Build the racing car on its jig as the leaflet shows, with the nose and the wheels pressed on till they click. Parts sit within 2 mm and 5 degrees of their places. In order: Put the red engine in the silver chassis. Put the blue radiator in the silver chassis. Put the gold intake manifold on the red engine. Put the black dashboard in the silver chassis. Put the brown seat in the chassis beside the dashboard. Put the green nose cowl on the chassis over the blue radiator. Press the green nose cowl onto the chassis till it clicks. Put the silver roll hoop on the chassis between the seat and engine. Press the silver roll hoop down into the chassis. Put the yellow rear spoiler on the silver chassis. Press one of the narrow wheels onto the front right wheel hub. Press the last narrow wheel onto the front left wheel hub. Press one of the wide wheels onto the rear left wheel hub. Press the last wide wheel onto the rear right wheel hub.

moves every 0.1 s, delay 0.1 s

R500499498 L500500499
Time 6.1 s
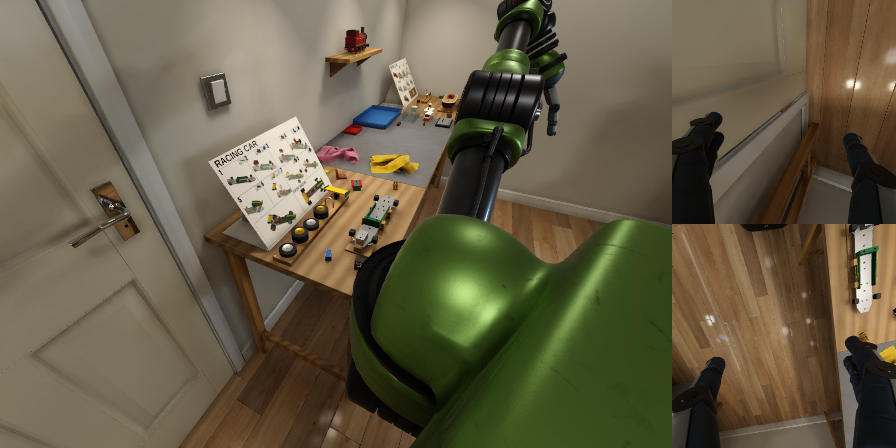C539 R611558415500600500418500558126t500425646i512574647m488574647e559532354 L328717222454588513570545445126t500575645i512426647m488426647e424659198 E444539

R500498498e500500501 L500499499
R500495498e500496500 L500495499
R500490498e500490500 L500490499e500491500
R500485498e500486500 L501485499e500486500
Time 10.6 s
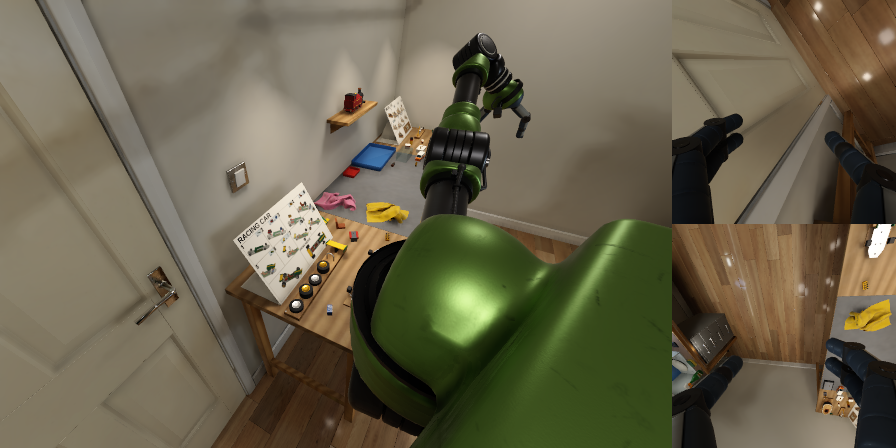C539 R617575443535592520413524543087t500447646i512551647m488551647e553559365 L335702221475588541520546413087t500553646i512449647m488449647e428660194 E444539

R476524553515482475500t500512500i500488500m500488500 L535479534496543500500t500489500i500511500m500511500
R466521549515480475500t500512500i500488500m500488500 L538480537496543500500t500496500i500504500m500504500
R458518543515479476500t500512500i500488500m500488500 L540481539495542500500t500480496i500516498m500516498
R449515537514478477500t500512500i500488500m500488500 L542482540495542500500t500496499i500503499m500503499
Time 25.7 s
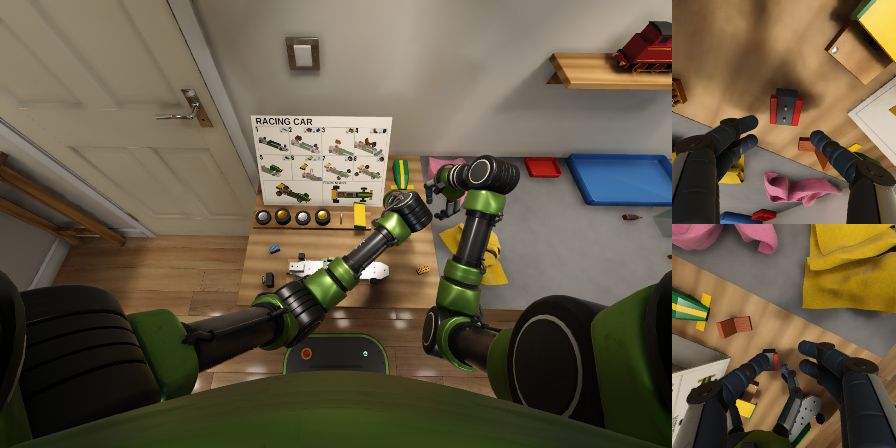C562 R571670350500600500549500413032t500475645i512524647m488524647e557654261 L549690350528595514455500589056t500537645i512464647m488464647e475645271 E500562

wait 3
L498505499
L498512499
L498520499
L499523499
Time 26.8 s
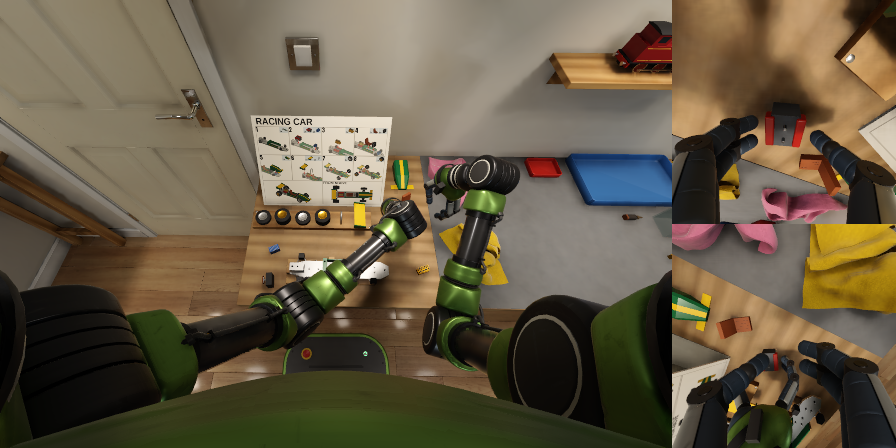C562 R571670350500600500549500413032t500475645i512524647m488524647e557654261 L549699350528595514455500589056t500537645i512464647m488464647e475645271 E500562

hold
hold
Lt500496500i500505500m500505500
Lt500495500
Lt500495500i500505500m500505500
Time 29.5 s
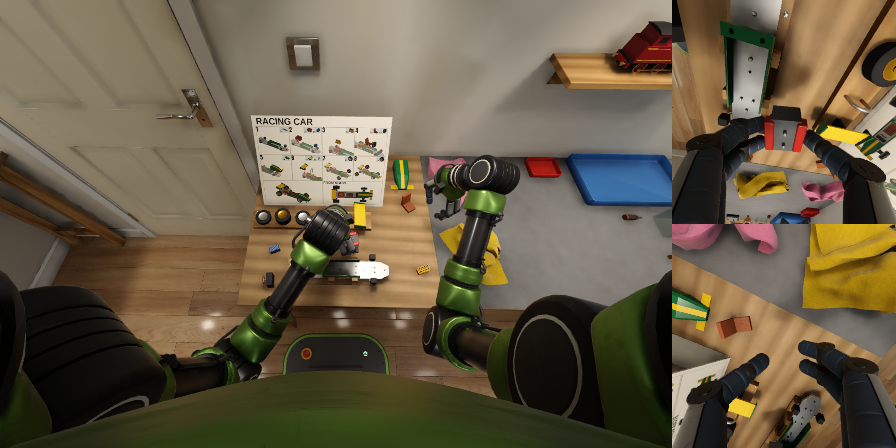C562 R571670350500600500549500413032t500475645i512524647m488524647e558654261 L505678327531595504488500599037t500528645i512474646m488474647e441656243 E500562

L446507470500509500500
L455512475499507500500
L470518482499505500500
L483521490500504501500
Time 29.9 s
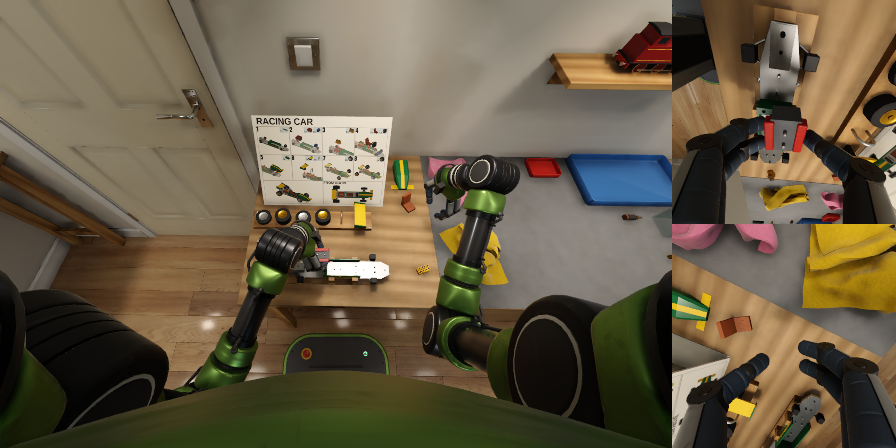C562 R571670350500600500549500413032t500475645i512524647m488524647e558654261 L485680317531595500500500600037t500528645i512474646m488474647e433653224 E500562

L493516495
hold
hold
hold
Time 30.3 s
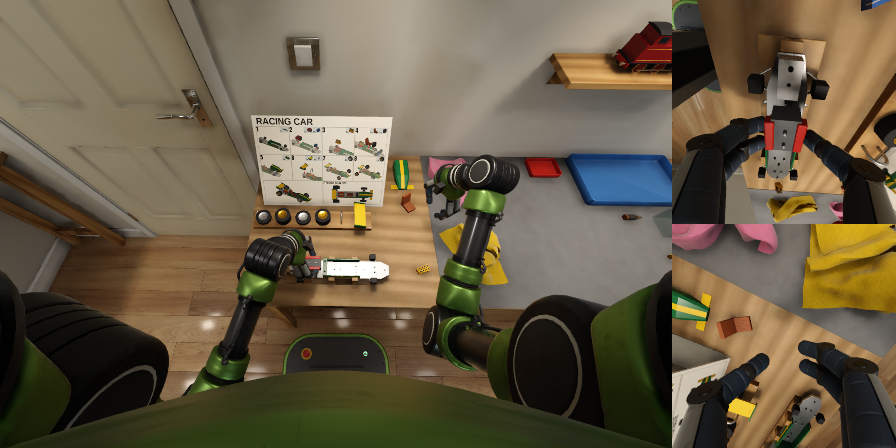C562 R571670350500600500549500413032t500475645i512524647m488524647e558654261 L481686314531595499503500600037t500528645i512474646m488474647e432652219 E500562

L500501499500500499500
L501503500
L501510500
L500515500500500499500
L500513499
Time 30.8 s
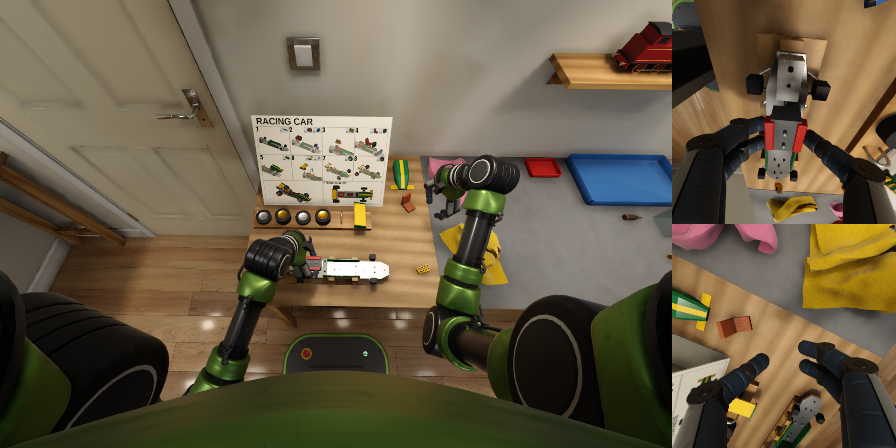C562 R571670350500600500549500413032t500475645i512524647m488524647e558654261 L481688314531595499503500600037t500528645i512474646m488474647e432652219 E500562

L499507499
hold
hold
L500500499
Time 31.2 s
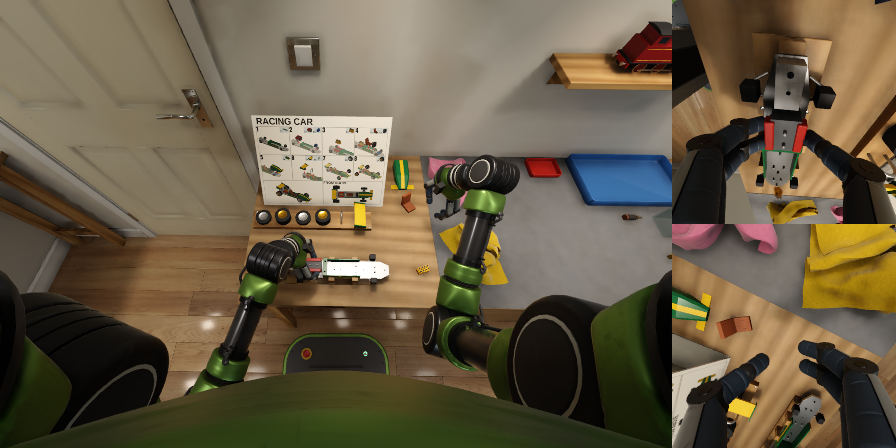C562 R571670350500600500549500413032t500475645i512524647m488524647e558654261 L481691314532595499503500600037t500528645i512474646m488474647e432651218 E500562

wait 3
L499499499499501500500
L499500498499501501500
hold
hold
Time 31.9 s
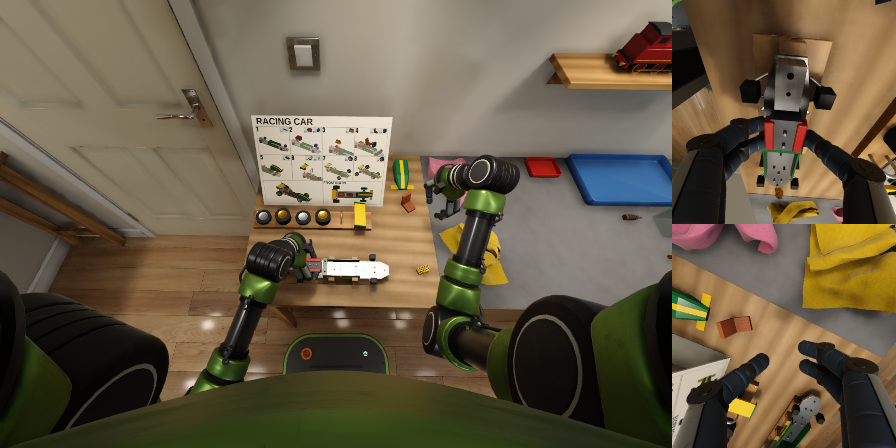C562 R571670350500600500549500413032t500475645i512524647m488524647e558654261 L481691314532595498504501600037t500528645i512474646m488474647e432652218 E500562

L500501499
L500503499
L500504499
L500504499
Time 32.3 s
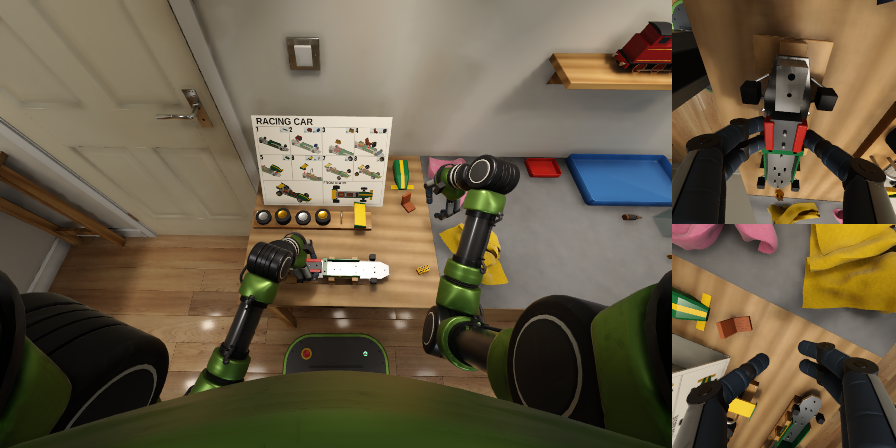C562 R571670350500600500549500413032t500475645i512524647m488524647e558654261 L481692314531595498504501600037t500528645i512474646m488474647e432652218 E500562

L500503499
L500502499
L499501499
hold
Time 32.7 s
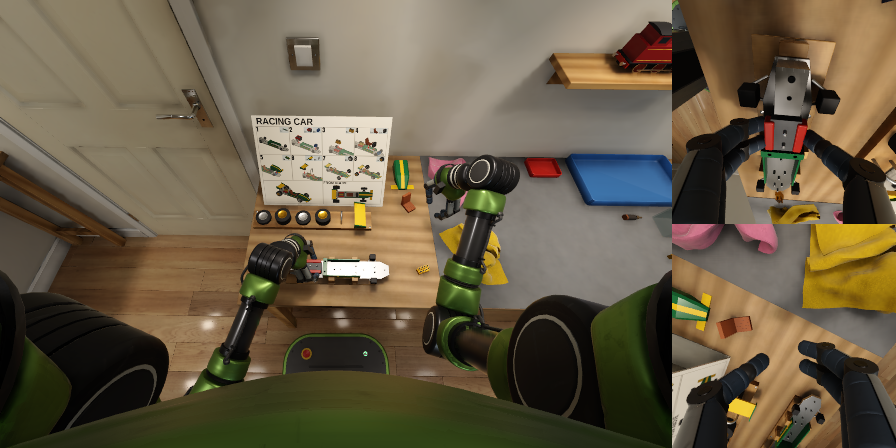C562 R571670350500600500549500413032t500475645i512524647m488524647e558654261 L481693314531595498504501600037t500528645i512474646m488474647e432651218 E500562

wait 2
Lt500493498i500506498m500507498
L500499499t500499500i500501500m500501500
L500498499t500501500i500498500m500498500
L500496499t500502500i500497500m500497500
L500487499500499500500t500503500i500496500m500496500
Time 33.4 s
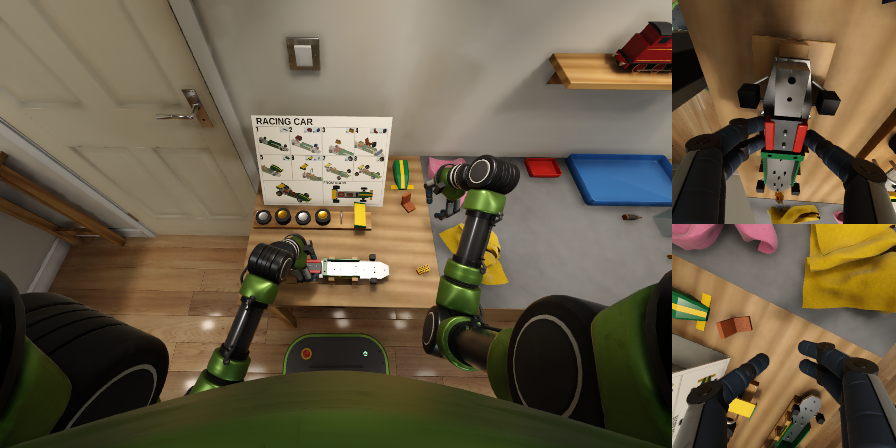C562 R571670350500600500549500413032t500475645i512524647m488524647e558654261 L481693314531595498504501600039t500529645i512473647m488473647e432651218 E500562

L500475500500498501500t500507500i500493500m500493500
L497461501500495503500
L494450503499493505500t500504500i500496500
L486444507499490507500
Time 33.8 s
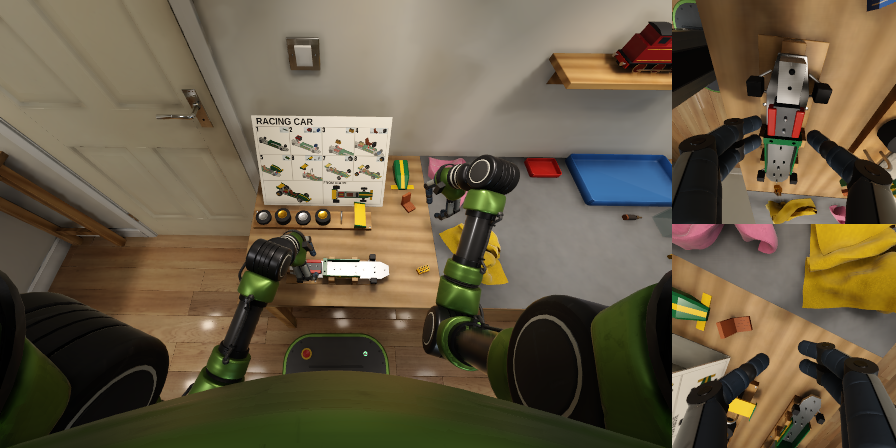C562 R571670350500600500549500413032t500475645i512524647m488524647e558654261 L480686314530595498501501600051t500535645i512467647m488467647e432652219 E500562

L477444513498488508500
L463457520498487509500
L453474526498487510500
L446495529498487510500
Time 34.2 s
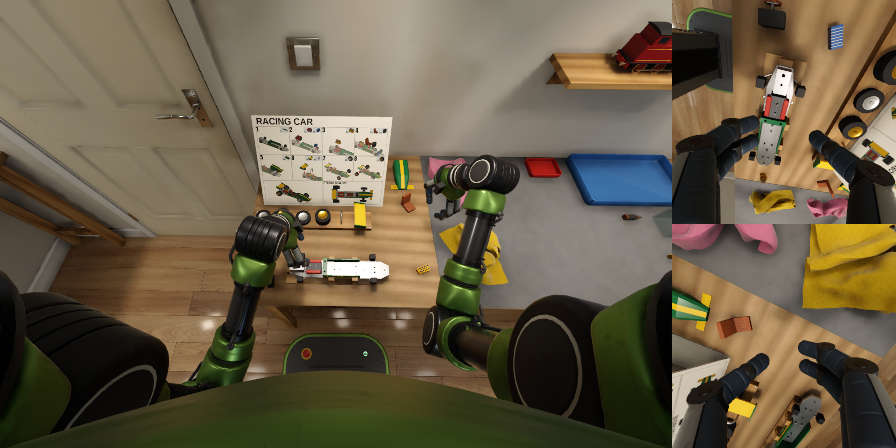C562 R571670350500600500549500413032t500475645i512524647m488524647e558654261 L473667319522598501488502599054t500536645i512465647m488465647e437655231 E500562

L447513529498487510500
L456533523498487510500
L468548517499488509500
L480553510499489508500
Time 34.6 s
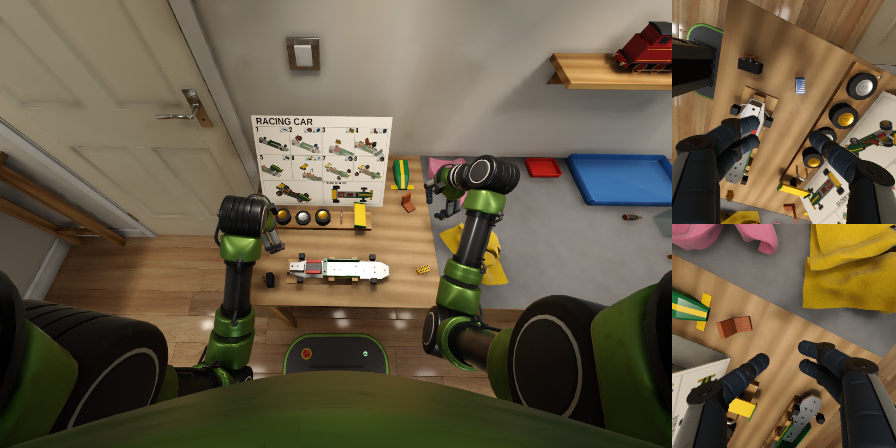C562 R571670350500600500549500413032t500475645i512524647m488524647e558654261 L455670329510600500471502596054t500536645i512465647m488465647e441655238 E500562

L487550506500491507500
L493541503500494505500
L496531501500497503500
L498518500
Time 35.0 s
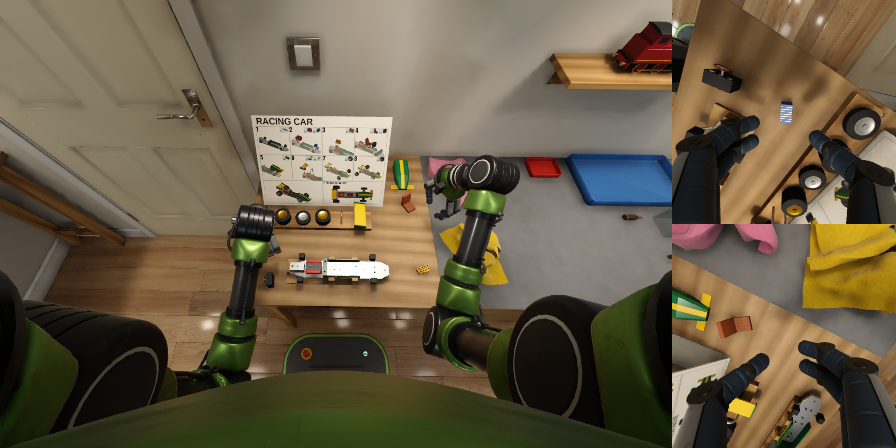C562 R571670350500600500549500413032t500475645i512524647m488524647e558654261 L449687332502600500460501592054t500536645i512465647m488465647e440655235 E500562

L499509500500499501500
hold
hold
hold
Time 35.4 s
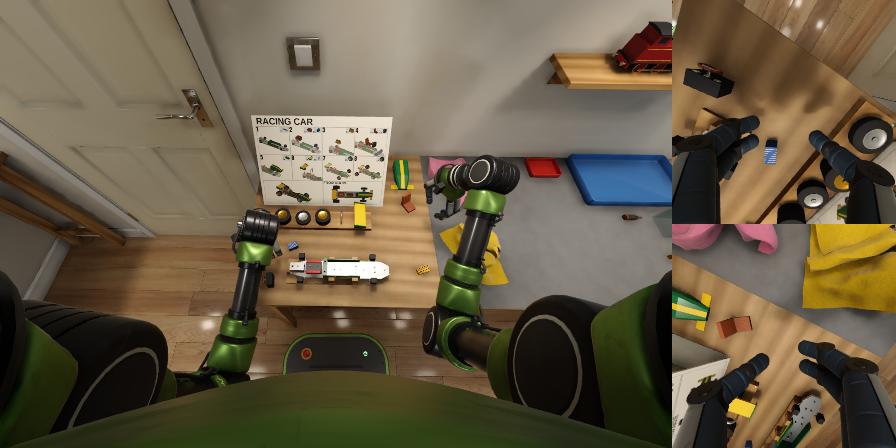C562 R571670350500600500549500413032t500475645i512524647m488524647e558654261 L448692333500600499459500591054t500536645i512465647m488465647e440655234 E500562

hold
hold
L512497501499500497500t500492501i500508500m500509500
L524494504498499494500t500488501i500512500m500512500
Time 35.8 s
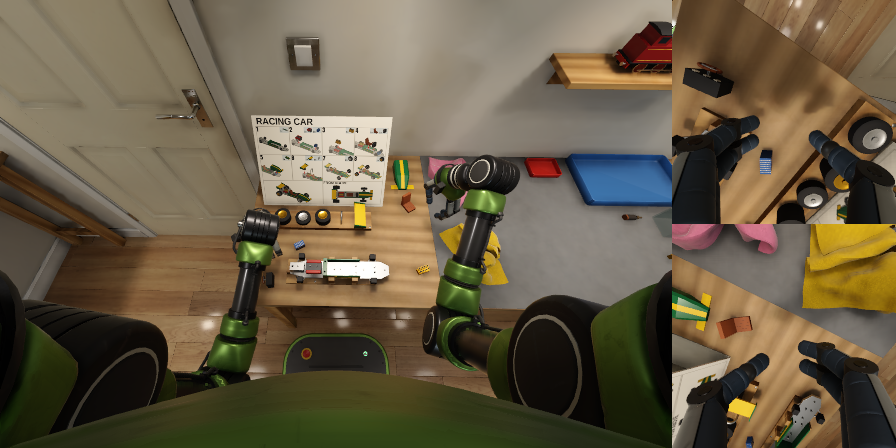C562 R571670350500600500549500413032t500475645i512524647m488524647e558654261 L448692333500600500459500591054t500536645i512465647m488465647e440655234 E500562

L536491507496498491500t500488500i500512500m500513500
L540492508494498489500t500497499i500503499m500503499
L534498507495498491500t500492497i500506498m500507498
L523505504497499493500t500497500i500502500m500502500
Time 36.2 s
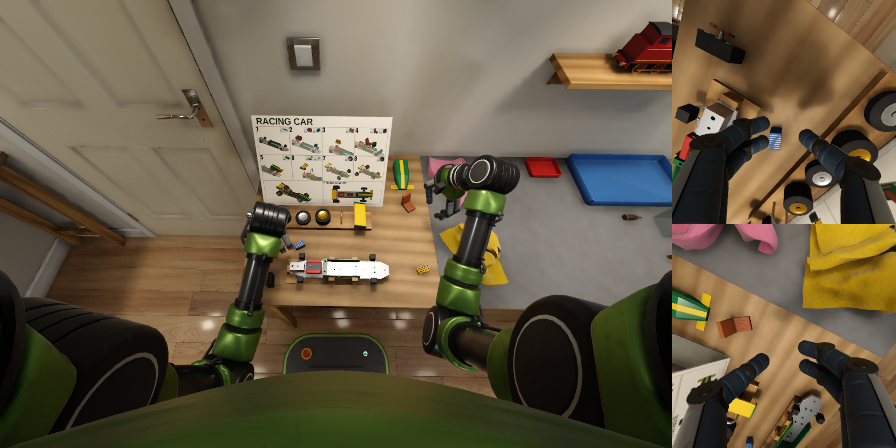C562 R571670350500600500549500413032t500475645i512524647m488524647e558654261 L459690335509599495457508590031t500525645i512476646m488477647e441656241 E500562

L512506501498499496500t500492498i500506499m500507499
L505503500t500490497i500508498m500509498
L501501499t500500501i500500501m500501500
L500501499t500505502m500496501
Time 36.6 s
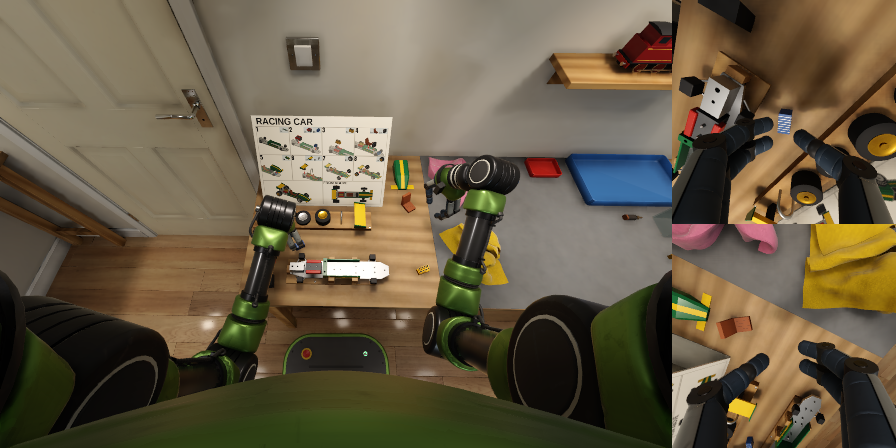C562 R571670350500600500549500413032t500475645i512524647m488524647e558654261 L466691336515598492457514589018t500517643i512482645m488483645e442656244 E500562

hold
hold
hold
hold
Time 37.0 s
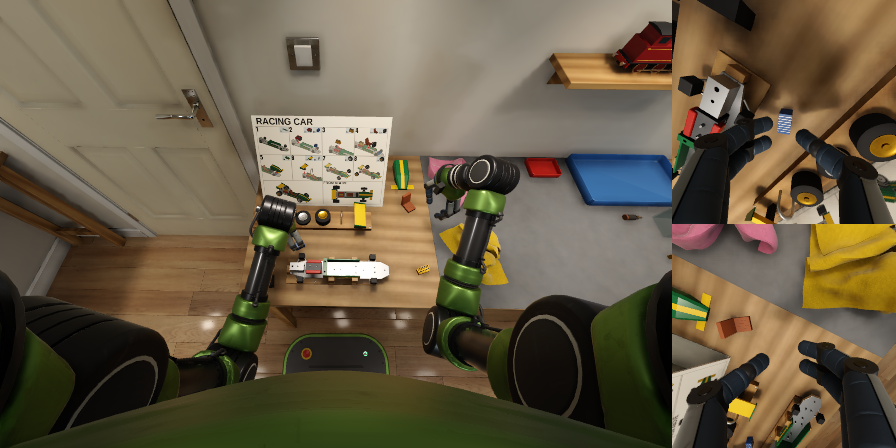C562 R571670350500600500549500413032t500475645i512524647m488524647e558654261 L466692336515598492457514589025t500522645i512479647m488479646e442656244 E500562

R509504494 L500493499
R520510489 L500486499
R534517482 L500482499
R543521477 L500483499
R546522475 L500489499
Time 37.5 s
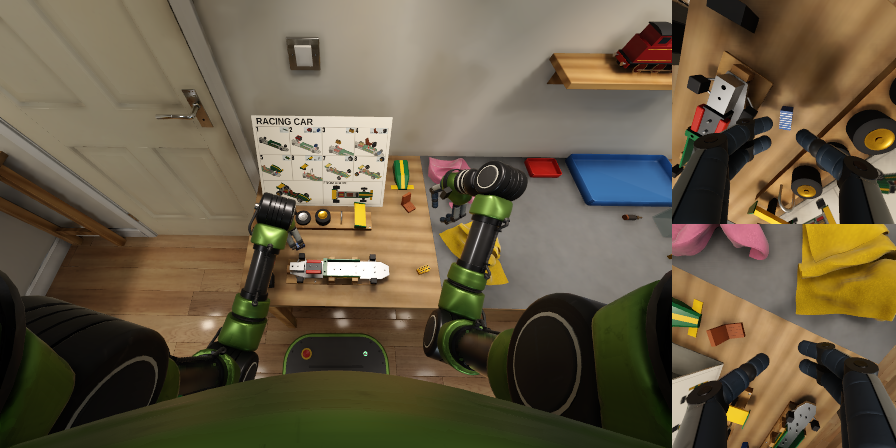C562 R577673347500600500549500413032t500475645i512524647m488524647e558654258 L466688336516598492457514589026t500522645i512479647m488479646e442656245 E500562

R543521477
R535518481
R527514485
R516508491
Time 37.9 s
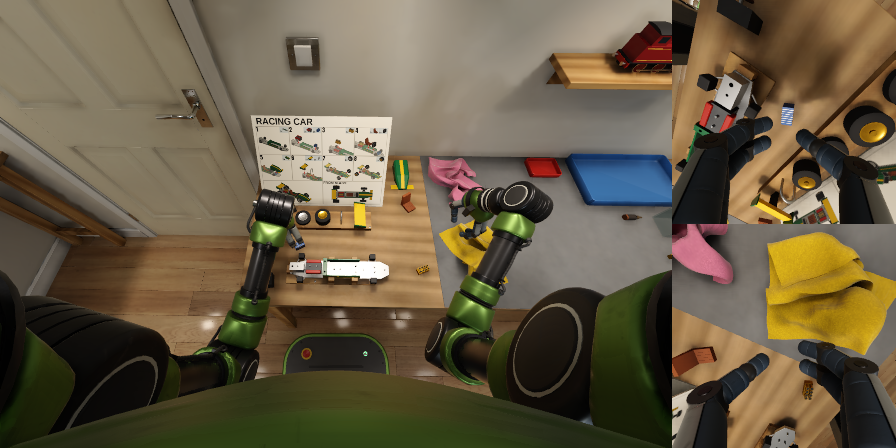C562 R593681339500600500549501413032t500475645i512524647m488524647e559655254 L466685336515598492457514589026t500522645i512479647m488479646e442656246 E500562

hold
hold
hold
hold
R499497499 L499497499
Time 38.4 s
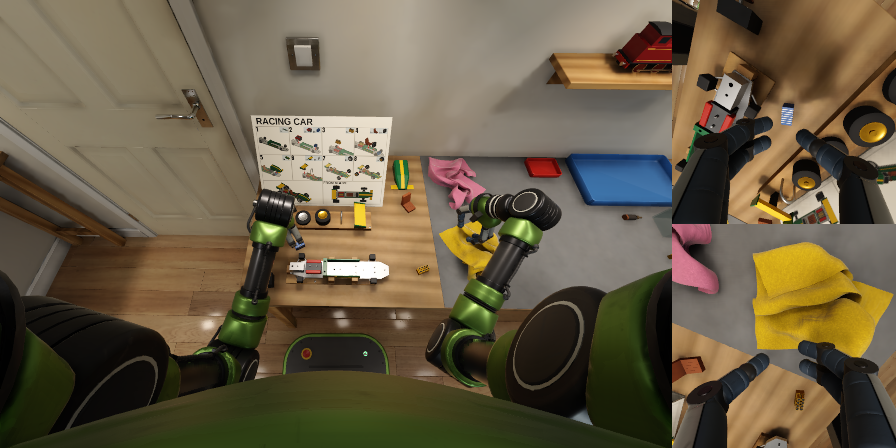C562 R597683337500600500549500413032t500475645i512524647m488524647e560655253 L466685336515598492457514589026t500522645i512479647m488479646e442656246 E500562

R500490499e500491501 L499490499e500491500
R500481499e500482501 L499481499e500482500
R500473499e501475501 L500474499e500475500
R499471499e501474501 L500472499e500474501
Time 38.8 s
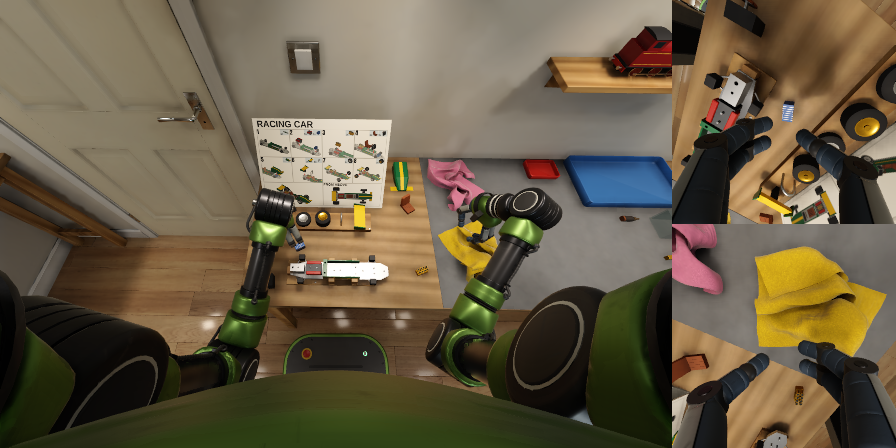C562 R597682337500600500549500413032t500475645i512524647m488524647e560656253 L466685336515598492457514589026t500522645i512479647m488479646e442657246 E500562

R499472499e501474501 L500472499e500475501
R499477499e500475500 L499477499e500475499
R500486499e500483500 L499487499e500483499
L499495499
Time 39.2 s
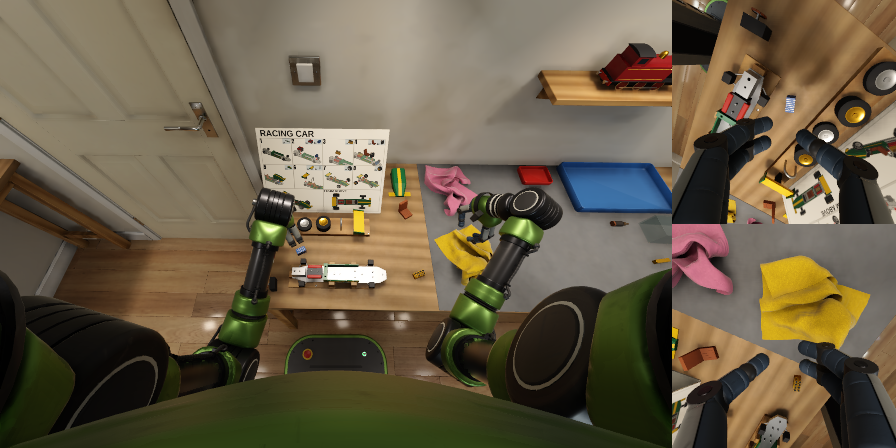C562 R597682337500600500549500413032t500475645i512524647m488524647e560656254 L466685336515598492457514589026t500522645i512479647m488479646e442657246 E500562

hold
hold
B499502500
B497511500
B493524500
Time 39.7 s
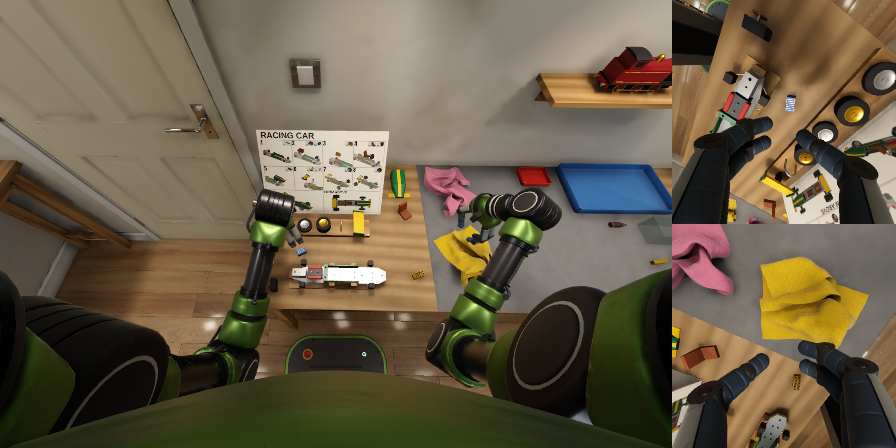C562 R597683336500600500549500413032t500475645i512524647m488524647e559655253 L466685336515598492457514589026t500522645i512479647m488479646e442656246 E500562

B488537500
B485547500
B483554500
B483557500
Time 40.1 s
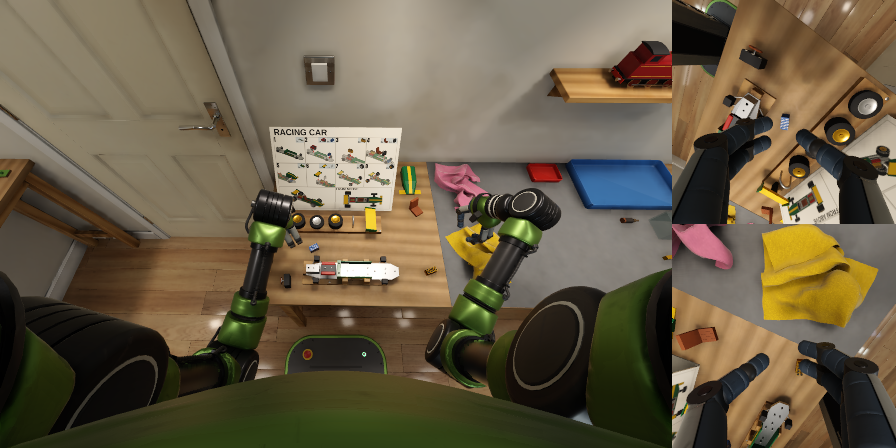C562 R595683336500600500549500413032t500475645i512524647m488524647e557655252 L464685335515598492457514589026t500522645i512479647m488479646e440656245 E500562

B483554499
B485548499
B488539500
R503501500 B492528500
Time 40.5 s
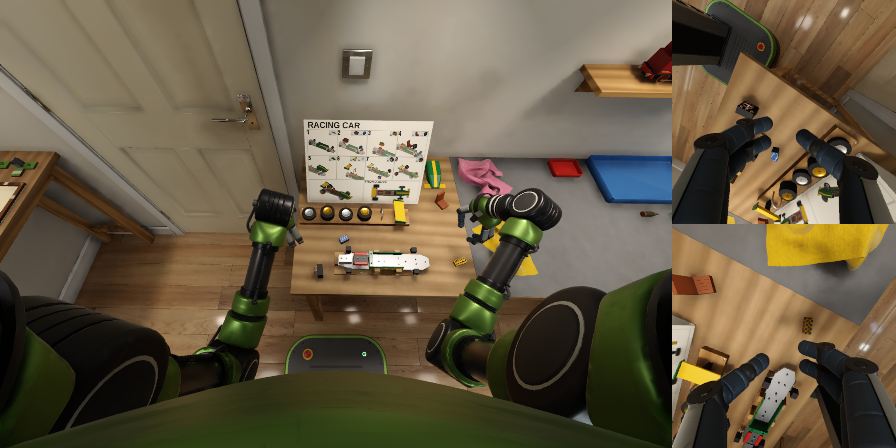C562 R598682337500600500549500413032t500475645i512524647m488524647e561655254 L467685336516598492457514589026t500522645i512479647m488479646e444656246 E500562

B496514500
hold
hold
hold
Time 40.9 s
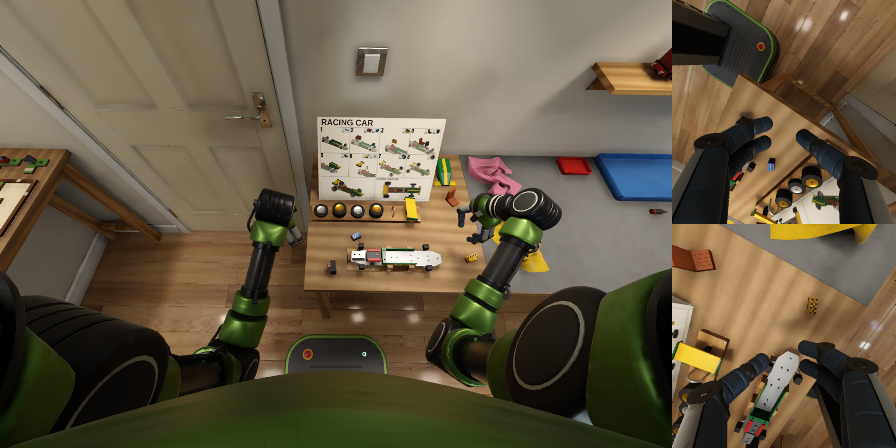C562 R598682337500600500549500413032t500475645i512524647m488524647e562655254 L467685336516598492457514589026t500522645i512479647m488479646e444656247 E500562

hold
hold
hold
hold
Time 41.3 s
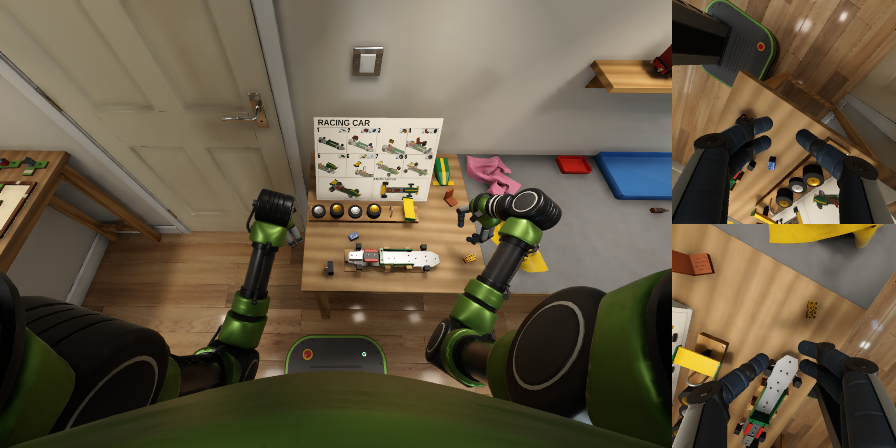C562 R597683337500600500549500413032t500475645i512524647m488524647e559655253 L466685336515598492457514589026t500522645i512479647m488479646e442656246 E500562

hold
hold
R507508495500502500500 L504501500499496496500
R514516491500504500500 L507503501498491491500
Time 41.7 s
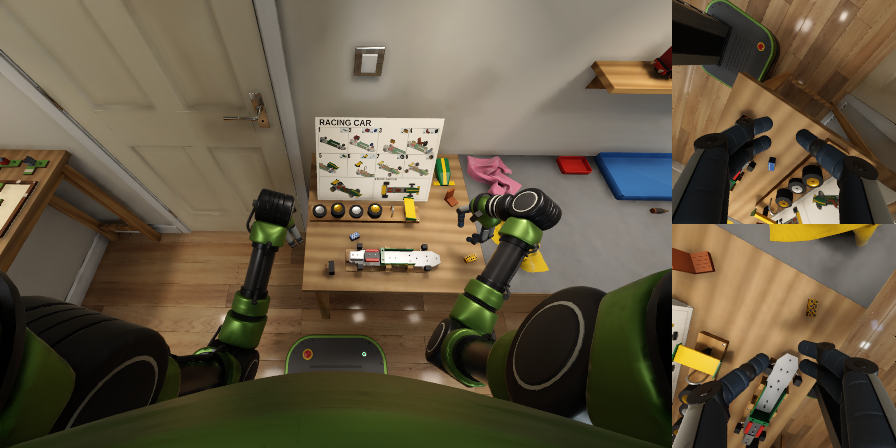C562 R597683337500600500549500413032t500475645i512524647m488524647e560655253 L466685336515598492457514589026t500522645i512479647m488479646e442656246 E500562

R523527485500507500500 L511505503496484485500
R529534482500509500500 L515506504494479481500
R531538481500510500500 L517507505492474479500
R529537483500509500500 L518507505491472478500
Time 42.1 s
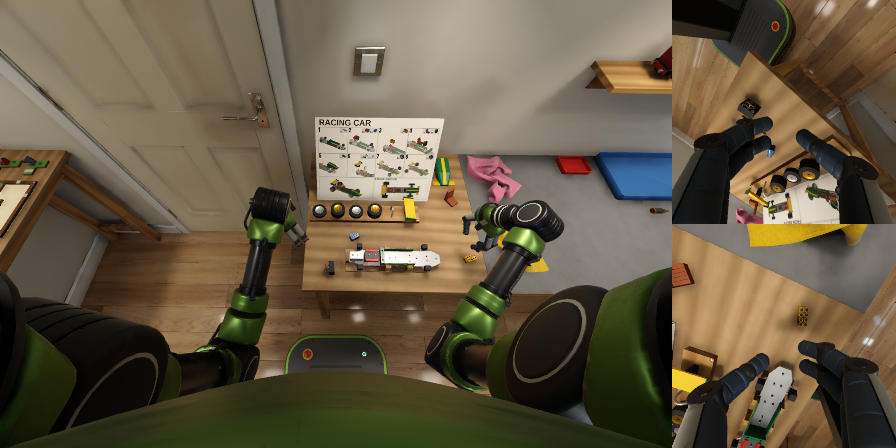C562 R604691333500600500542500409032t500475645i512524647m488524647e559655251 L470687337532594491446526580026t500522645i512479647m488479646e443656248 E500562

R521532487500507499500 L518508505489469478500
R513526492500505499500 L518508504488468479500
R506516496 L517508504486467480500
L517507504485466481500
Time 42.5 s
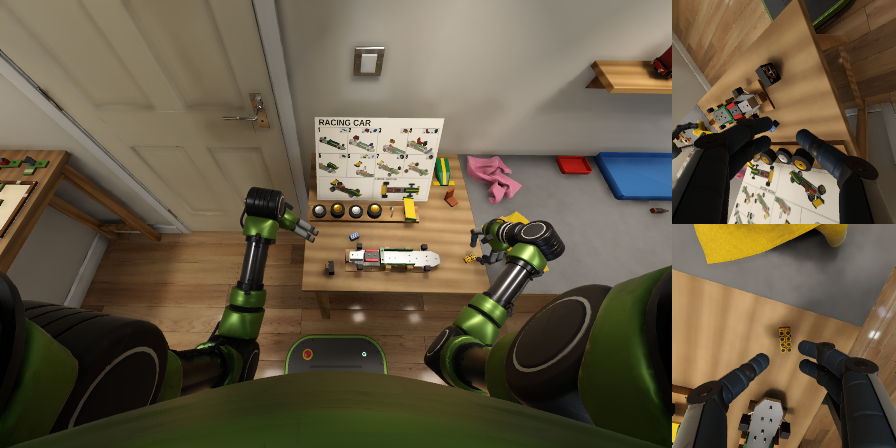C562 R612704328499600500534500406032t500475645i512524647m488524647e559655249 L477690339558581497431551551026t500522645i512479647m488479646e442656249 E500562

L518507504483464483500
R499499499 L518507504481463485500
L519507504480463487500
L519506504479463489500
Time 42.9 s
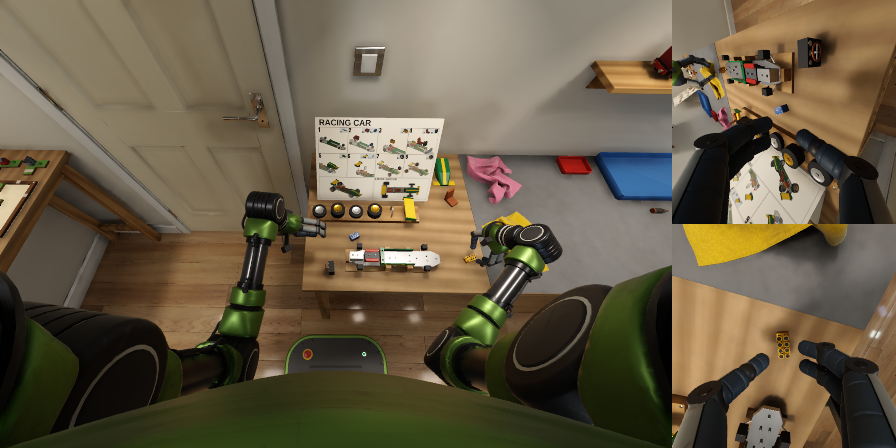C562 R613706327500600500533500406032t500475645i512524647m488524647e559655249 L485692341573567511432573507026t500522645i512479647m488479646e443656250 E500562

L519507503477462491500
L519506504475462493500
L520506504474462495500
L520506504474463497500
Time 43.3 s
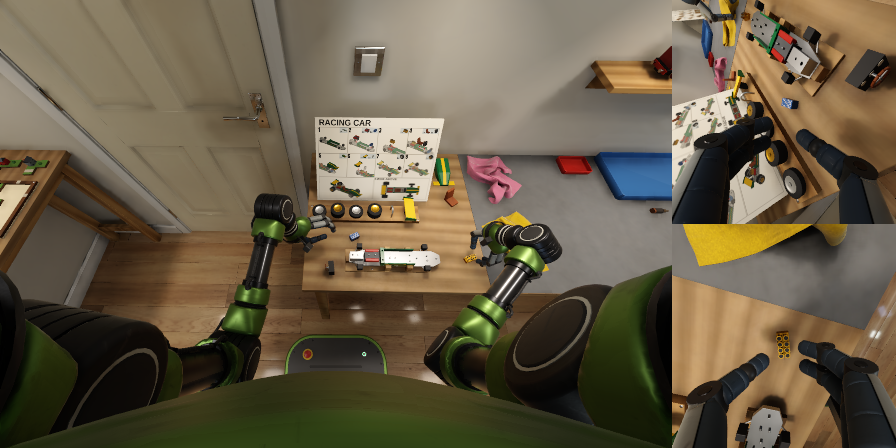C562 R613705327500600500533500406032t500475645i512524647m488524647e559655249 L492695343572564527449575457026t500522645i512479647m488479646e443655251 E500562

L520506504474464499500
L520506504474465501500
L520505505473465502500
L520506506473466504500
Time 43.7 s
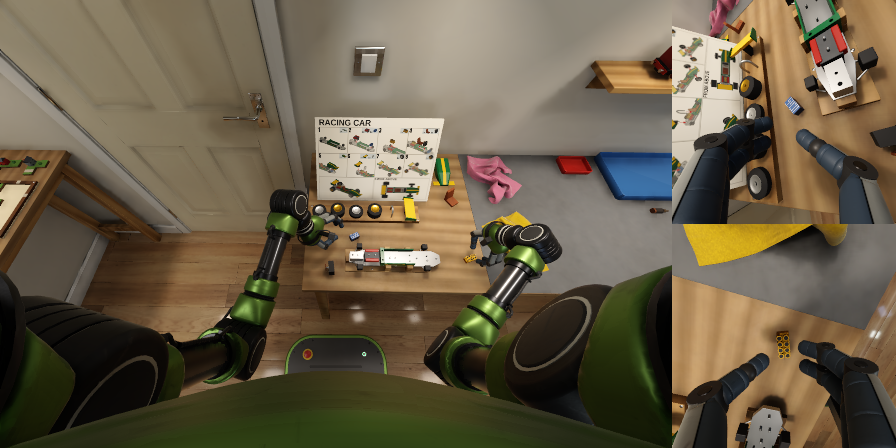C562 R613705327500600500533500406032t500475645i512524647m488524647e559655249 L499697345558573535480555419026t500522645i512479647m488479646e446655257 E500562

L520506506472468505500
L521506506472471507500
L521506507472473509500
L521506507473476510500
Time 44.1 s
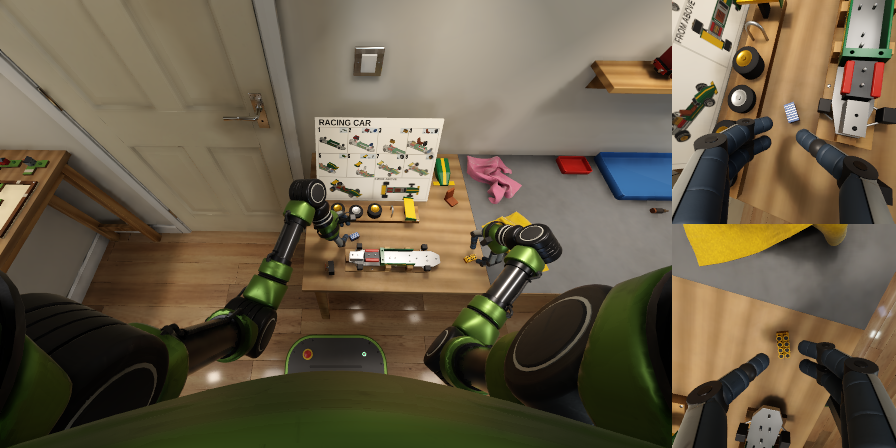C562 R613705327500600500533500406032t500475645i512524647m488524647e559655249 L507700347540588527514523404026t500522645i512479647m488479646e451652268 E500562

L519506506475480510500
L516506505477484509500
L510508503483489507500
L505509502488493505500
